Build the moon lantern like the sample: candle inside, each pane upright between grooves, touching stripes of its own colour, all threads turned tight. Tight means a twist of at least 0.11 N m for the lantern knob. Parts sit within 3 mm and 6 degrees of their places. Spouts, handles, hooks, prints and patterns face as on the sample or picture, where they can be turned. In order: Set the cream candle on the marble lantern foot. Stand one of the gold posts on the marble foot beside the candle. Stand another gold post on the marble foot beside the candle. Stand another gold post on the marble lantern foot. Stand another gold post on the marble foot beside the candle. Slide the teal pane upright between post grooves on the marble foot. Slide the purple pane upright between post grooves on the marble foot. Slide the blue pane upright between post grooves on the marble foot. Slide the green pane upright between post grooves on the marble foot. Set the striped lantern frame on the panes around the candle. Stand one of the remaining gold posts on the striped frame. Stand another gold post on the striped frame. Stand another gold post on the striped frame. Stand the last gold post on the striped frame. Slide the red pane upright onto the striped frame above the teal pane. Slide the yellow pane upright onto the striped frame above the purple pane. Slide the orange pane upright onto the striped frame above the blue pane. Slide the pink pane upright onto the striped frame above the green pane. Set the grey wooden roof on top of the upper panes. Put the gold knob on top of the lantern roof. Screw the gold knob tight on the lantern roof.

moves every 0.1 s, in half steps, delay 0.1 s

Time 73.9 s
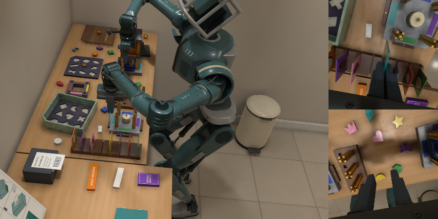C542 R484764622500600500502500600026e504704694 L476768535500600498600500497002e523713475

L530452591e463468552
L522470569e473478540
L512492544
L506516521
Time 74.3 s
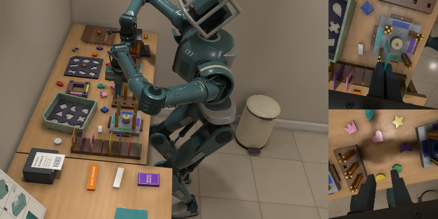C542 R484764622500600500502500600026e504704694 L481759553500600498600500497002e515706485

L500522506
L500514500
hold
hold
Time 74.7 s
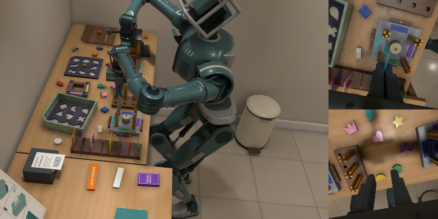C542 R484764622500600500502500600026e504704694 L482763555500600499600500497002e513708487

hold
L497508500500502500500
L497520500
L497528500
L500530500
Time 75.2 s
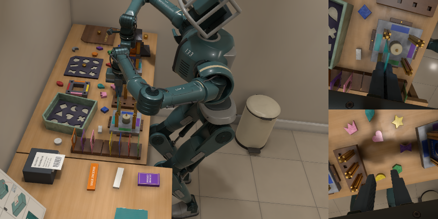C542 R484764622500600500502500600026e504704694 L481765555500600499600500496002e513709487

L500534500
L500540500
L500554500
L500566500
